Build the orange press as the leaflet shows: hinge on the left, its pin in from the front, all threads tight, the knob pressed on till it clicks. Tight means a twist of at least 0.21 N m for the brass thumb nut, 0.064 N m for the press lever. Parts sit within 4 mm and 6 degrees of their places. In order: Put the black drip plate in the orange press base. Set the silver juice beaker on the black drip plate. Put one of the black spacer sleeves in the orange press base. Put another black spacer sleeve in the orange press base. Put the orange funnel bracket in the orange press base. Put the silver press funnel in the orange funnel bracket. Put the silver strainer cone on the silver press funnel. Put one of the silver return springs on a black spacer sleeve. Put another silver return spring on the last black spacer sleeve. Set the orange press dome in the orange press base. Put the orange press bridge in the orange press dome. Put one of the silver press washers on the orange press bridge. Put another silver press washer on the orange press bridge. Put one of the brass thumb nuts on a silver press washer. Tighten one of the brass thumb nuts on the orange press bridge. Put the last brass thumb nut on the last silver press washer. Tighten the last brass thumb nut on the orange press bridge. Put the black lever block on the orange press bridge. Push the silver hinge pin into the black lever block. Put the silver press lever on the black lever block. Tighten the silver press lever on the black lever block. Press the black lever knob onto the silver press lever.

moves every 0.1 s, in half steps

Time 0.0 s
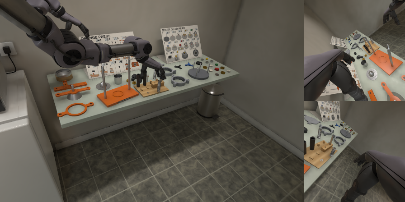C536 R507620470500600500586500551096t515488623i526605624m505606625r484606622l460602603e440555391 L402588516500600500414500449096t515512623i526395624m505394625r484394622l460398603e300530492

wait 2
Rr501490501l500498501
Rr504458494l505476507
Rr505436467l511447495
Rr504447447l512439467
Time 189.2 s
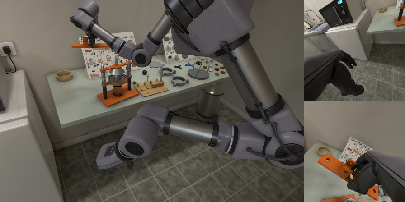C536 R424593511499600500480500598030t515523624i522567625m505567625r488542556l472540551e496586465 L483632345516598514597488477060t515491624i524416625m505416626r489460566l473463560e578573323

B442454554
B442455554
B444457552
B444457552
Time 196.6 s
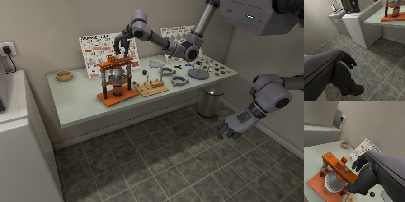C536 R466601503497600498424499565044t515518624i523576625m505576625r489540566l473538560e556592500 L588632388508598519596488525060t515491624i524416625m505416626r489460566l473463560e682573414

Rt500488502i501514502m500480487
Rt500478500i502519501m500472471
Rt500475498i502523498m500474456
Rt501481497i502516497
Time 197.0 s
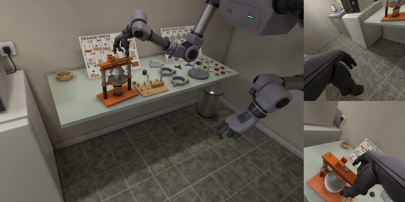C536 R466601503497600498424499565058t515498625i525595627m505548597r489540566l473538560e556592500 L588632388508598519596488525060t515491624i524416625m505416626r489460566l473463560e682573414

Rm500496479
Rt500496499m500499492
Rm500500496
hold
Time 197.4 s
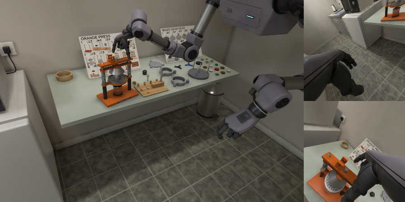C536 R466601503497600498424499565072t515488623i526605624m505543575r489540566l473538560e556592500 L588632388508598519596488525060t515491624i524416625m505416626r489460566l473463560e682573414

R508500500500496500500t500502501i499493501
R532504498498486499500t500506501i499490501
R553510494496478501500t500509501i499488501
R566518493496474501500t500511501i499489498
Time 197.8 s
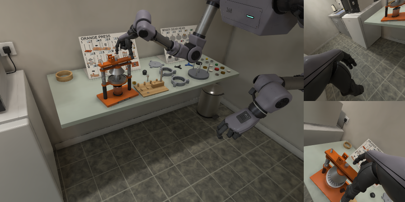C536 R472602502497600496419500558063t515492624i525595626m505543575r489540566l473538560e563594501 L588632388508598519596487525060t515491624i524416625m505416626r489460566l473463560e682573414

R569528492496470499500t500512501i499489493
R563544496498470499500i499489489
R556560501500470500500t500504497i500490487
R547572509502474501500t500505492i499491490
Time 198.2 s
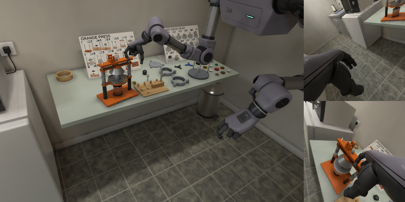C536 R485611501498600494408500539043t515504625i524579615m505543575r489540566l473538560e582597505 L588632388508598519596487525060t515491624i524416625m505416626r489460566l473463560e682573413

R538576514502478501500t500508488i499491495
R532580519502478501500t500510486i499491499
R529582522502480499500t500510490i499495500
R527582522502482499500t500510495i500496500
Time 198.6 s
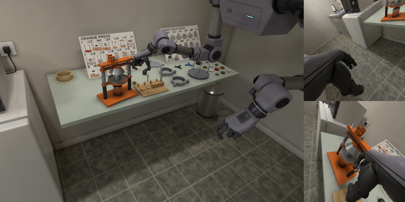C536 R493628505499600496403500523026t515515610i523569610m505543575r489540566l473538560e595597516 L588632388508598519596487525060t515491624i524416625m505416626r489460566l473463560e682573413

R527582522502482501500t500510498
R529584524502482501500t500501499i500496499m500500499
R527582524502482501500t500497500i500499500
R525582523502482501500t500501500
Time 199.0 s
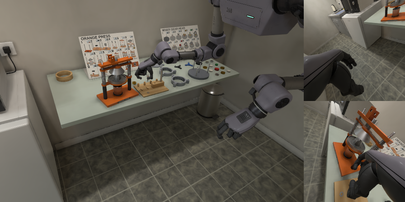C536 R498646510500600498400500510019t515521608i523566609m505544574r489540566l473538560e602595526 L588632388508598519596487525060t515491624i524416625m505416626r489460566l473463560e682573413

R525580523502482501500t500504500
R523572521502484501500t500505500i500501500m500500501
R520562518502486501500t500502499i500498499m500500501
R517550513502488501500t500499500i500501500
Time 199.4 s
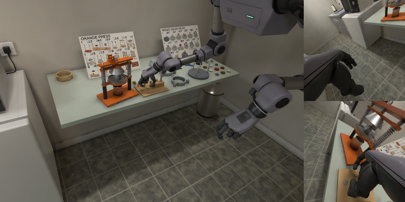C536 R503662515500600500400500497016t515524608i523567610m505543574r489540566l473538560e605593532 L588632388508598519596487525060t515491624i524416625m505416626r489460566l473463560e682573414

R513538512502492501500t500501500
R507518506i500501500
hold
hold
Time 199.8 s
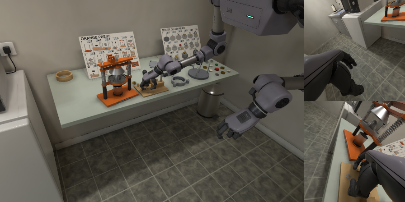C536 R505666516500600500400500494015t515525608i523567609m505543575r489540566l473538560e605593533 L588632388508598519596488525060t515491624i524416625m505416626r489460566l473463560e682573414

hold
R501516498
R501530496
R499528496
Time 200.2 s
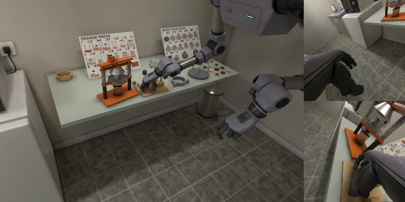C536 R505670516500600500400500494015t515525608i523567609m505543575r489540566l473538560e604593532 L588632388508598519596488525060t515491624i524416625m505416626r489460566l473463560e682573414

R499520498
R500512500
hold
hold
Rt500503500i500497500
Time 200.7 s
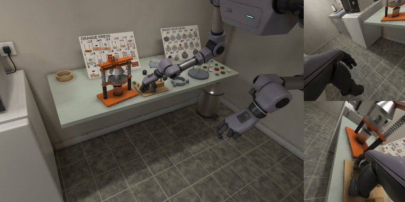C536 R505672516500600500400500494015t515526608i523567609m505543575r489540566l473538560e603594531 L588632388508598519596488525060t515491624i524416625m505416626r489460566l473463560e682573414

Rt500505500i500496500
Ri500496500
Ri500496500
Ri500496500
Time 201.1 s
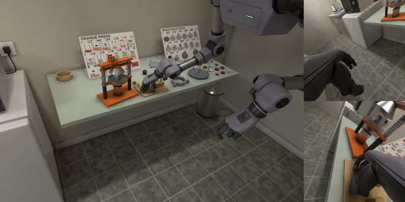C536 R505672516500600500400500494008t516530608i522563609m505543575r489540566l473538560e603594531 L588632388508598519596488525060t515491624i524416625m505416626r489460566l473463560e682573414

Rt500501501i500496501
Rt500502501i500496501
Rt500503500i500496500
Rt500504500i500495500
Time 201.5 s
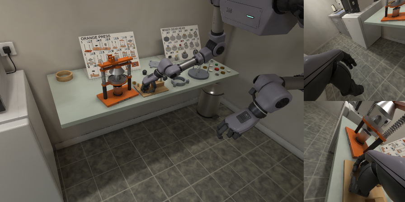C536 R505672516500600500400500494005t516531608i522558610m505543575r489540566l473538560e603594531 L588632388508598519596488525060t515491624i524416625m505416626r489460566l473463560e682573414

Rt500504500i500495500
Rt500501499i500498499m500500499
Rt501504498i500496497m500500497r500500498l500500498
Rr500500497
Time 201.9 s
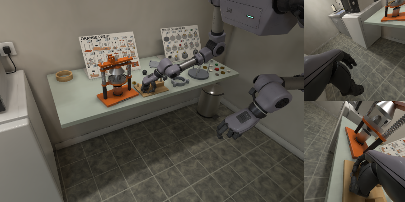C536 R505672516500600500400500494003t515532608i522557610m505544574r489540565l473538559e603594531 L588632388508598519596488525060t515491624i524416625m505416626r489460566l473463560e682573414

Rt501505498i500495497m500500497l500500497
Rm500500497r500500497
hold
Rm500500497r500500497l500500498
R500496500
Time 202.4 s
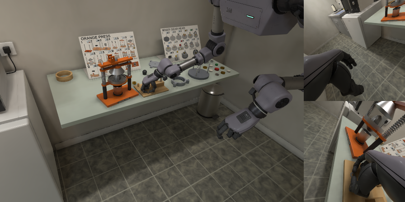C536 R505672516500600500400500494003t515532608i522557610m505544569r489540561l473538556e603594531 L588632388508598519596488525060t515491624i524416625m505416626r489460566l473463560e682573414

R500488500m500500497r500501497l500500498
R499474498500496500500
R496460493500488500500m500500497l500501498
R488444484502480501500m500501498r500501499
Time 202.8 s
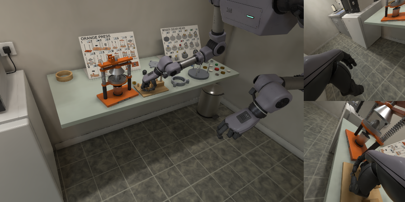C536 R505667515500600500400500490003t515532608i522557610m505544566r488541558l473538554e604593532 L588632388508598519596487525060t515491624i524416625m505416626r489460566l473463560e682573414

R478430473504470499500
R469422463504464499500
R462418457502462499500l500501499
R457416453502460499500
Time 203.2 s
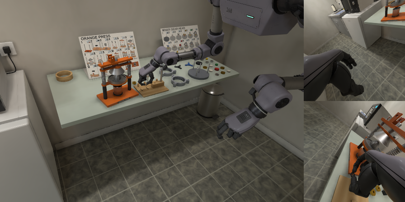C536 R499651508499600503406500466004t515532608i522557610m505545565r488542557l473539553e600594533 L588632388508598519596488525060t515491624i524416625m505416626r489460566l473463560e682573414

R450414449502460499500
R445416450502462499500
R441416449502462499500
R440418453501462496500
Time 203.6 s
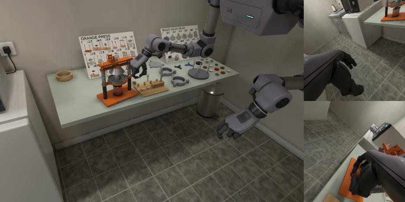C536 R488633497498600505420502441004t515532608i522557610m505545565r488542557l472539552e584596529 L588632388508598519596488525060t515491624i524416625m505416626r489460566l473463560e682573414

R437420456501462496500
R432420461501462496500
R429422464501462496500
R423424469501460498500
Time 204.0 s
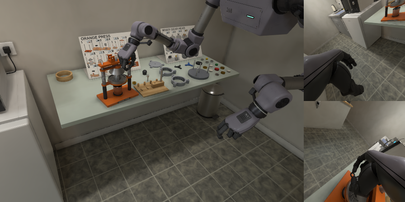C536 R474616488499600506440505420004t515532608i522557610m505545565r488542557l472539552e560594524 L588632388508598519596488525060t515491624i524416625m505416626r489460566l473463560e682573414

R419430476501458498500
R415440483501458496500
R409452490499458498500
R413474501494460498500
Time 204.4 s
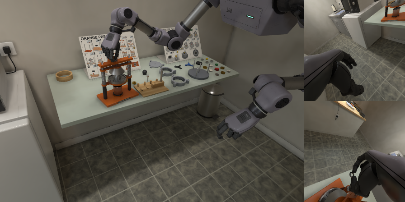C536 R458604484499600507464506407003t515532608i522556609m505545565r488542557l472539552e534582519 L588632388508598519596488525060t515491624i524416625m505416626r489460566l473463560e682573414

R420494513492460498500
R433512519492466498500
R449526521494472500500
R470526519496482501500
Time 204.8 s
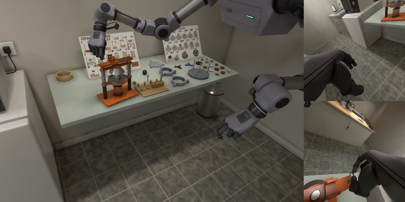C536 R441605487500600501494501400003t515532608i522556609m505545565r488542557l472539552e518567517 L588632388508598519596488525060t515491624i524416625m505416626r489460566l473463560e683573414

R489514509498492501500
hold
hold
hold
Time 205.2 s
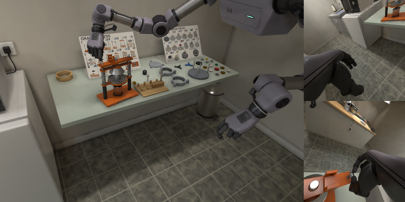C536 R439606488499600500498500400003t515532608i522556609m505545565r488542557l472539552e516565517 L588632388508598519596488525060t515491624i524416625m505416626r489460566l473463560e682573414

hold
hold
hold
R502500501
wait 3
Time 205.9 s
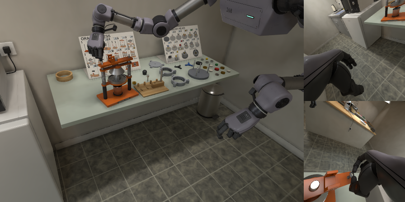C536 R439606488499600500497500400003t515532608i522556609m505545565r488542557l472539552e516566517 L588632388508598519596488525060t515491624i524416625m505416626r489460566l473463560e682573414

R498502499502500501500
R497504497504500501500
R497504497503500503500
R499504498503502503500
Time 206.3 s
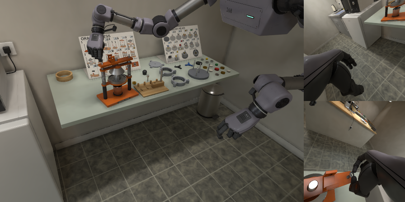C536 R439607488498600502497502400003t515532608i522556609m505545565r488542557l472539552e516566516 L588632388508598519596488525060t515491624i524416625m505416626r489460566l473463560e682573414

R500506500
R500508500502500501500
R500508500
R500508500
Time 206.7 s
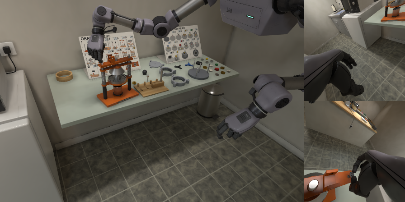C536 R439609488498600503497503400003t515532608i522556609m505545565r488542557l472539552e517566516 L588632388508598519596488525060t515491624i524416625m505416626r489460566l473463560e682573414

R500512500
R500516500
R501516498
R500514500
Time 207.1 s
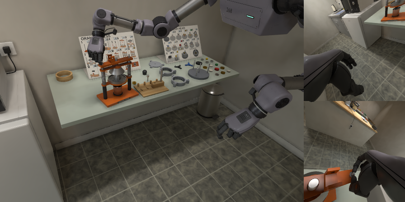C536 R439611488498600503497503400003t515532608i522556609m505545565r488542557l472539552e517566515 L588632388508598519596488525060t515491624i524416625m505416626r489460566l473463560e682573414

R500510500
hold
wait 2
Rt501503499i500498499
R500500500500502500500t500501500i500499500
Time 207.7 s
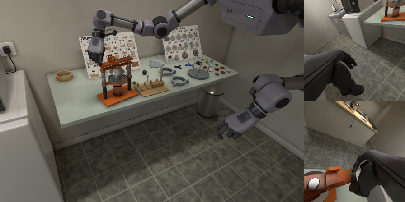C536 R439613488498600503497503400003t515532608i522556609m505545565r488542557l472539552e517566515 L588632388508598519596488525060t515491624i524416625m505416626r489460566l473463560e682573414

Rt500499500i500501500
hold
Rt500498500i500502500
Rt500496500i501506500m500499504r500499503l500499503
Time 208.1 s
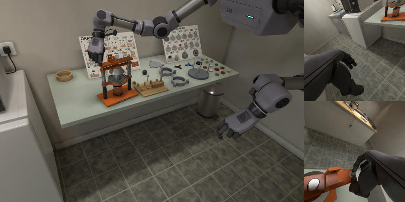C536 R439613488498600503496503400005t515531608i522557609m505545565r488542557l472539552e517567515 L588632388508598519596488525060t515491624i524416625m505416626r489460566l473463560e682573414

Rt500494500i501508500m500500506r500499505l500499505
Rt500496500m500499507r500498506
Rt500499500m500500505r500499505l500499504
R500496500i500502500m500500504r500500504l500499503
